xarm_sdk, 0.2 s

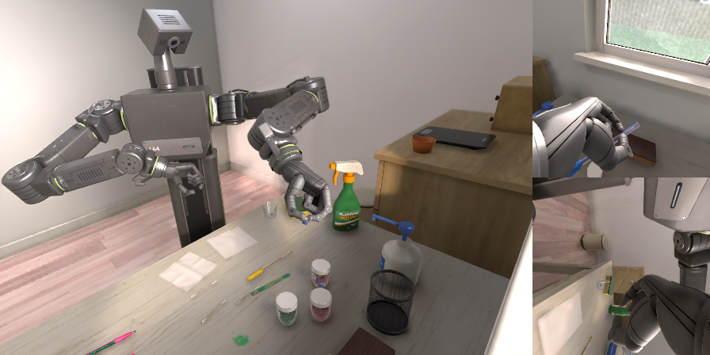R 316 103 155, 39 60 -69, -78 61 9, 8, tips 14 25 90, 15 54 92, 6 37 62, -8 34 56, -18 33 50. L 680 352 260, 69 -26 -67, -25 -96 11, 0, tips 14 -31 90, 16 -45 92, 5 -37 53, -8 -36 47, -19 -35 42. Camera 1087 270 537, -91 4 -42, 7 100 -5
right.set_servo_cartesian([315.9, 102.5, 154.7, 172.6, 45.7, -133.3])
right.set_gripper_position(86)
right.move_thumb(14.5, 24.8, 90.2)
right.move_index(14.7, 54.2, 91.9)
right.move_middle(5.6, 36.8, 61.9)
right.move_ring(-8.1, 33.9, 55.7)
right.move_little(-17.6, 32.7, 50.0)
left.set_servo_cartesian([680.1, 351.6, 260.4, 170.9, -47.2, -8.1])
left.set_gripper_position(0)
left.move_thumb(14.4, -31.1, 90.3)
left.move_index(15.8, -44.8, 91.5)
left.move_middle(5.2, -37.5, 52.9)
left.move_ring(-8.2, -35.7, 47.2)
left.move_little(-18.5, -35.0, 42.4)

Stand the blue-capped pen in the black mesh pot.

right.set_servo_cartesian([318.7, 98.2, 156.0, 172.7, 45.6, -133.2])
right.set_gripper_position(89)
right.move_thumb(14.5, 25.1, 90.1)
right.move_index(14.7, 54.2, 91.8)
right.move_middle(5.6, 36.9, 62.1)
right.move_little(-17.4, 32.7, 50.1)
left.set_servo_cartesian([698.3, 405.3, 275.1, 169.1, -51.4, 5.8])
left.set_gripper_position(5)
left.move_thumb(15.5, -41.2, 85.2)
left.move_index(19.0, -32.6, 82.3)
left.move_middle(5.2, -37.0, 53.2)
left.move_ring(-8.2, -35.8, 47.1)
left.move_little(-18.3, -35.0, 42.3)
